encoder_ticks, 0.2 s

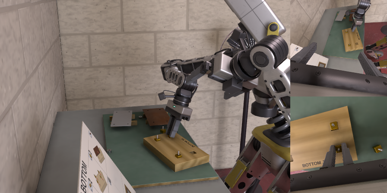R joints 71 44 -83 135 -124 89 75, 362 -111 56, 34 9 -94, 24 -97 0, 17. L joints 49 60 2 111 -61 97 -50, 371 248 345, 26 -79 -56, -91 0 -41, 110. Torso joints 349. Base. Camera 718 1004 585, -21 -93 -31, -97 23 -2
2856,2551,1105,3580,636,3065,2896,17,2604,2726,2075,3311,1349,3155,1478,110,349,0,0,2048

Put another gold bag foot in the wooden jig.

2853,2551,1103,3579,632,3063,2897,0,2604,2726,2075,3311,1348,3155,1478,110,349,0,0,2048
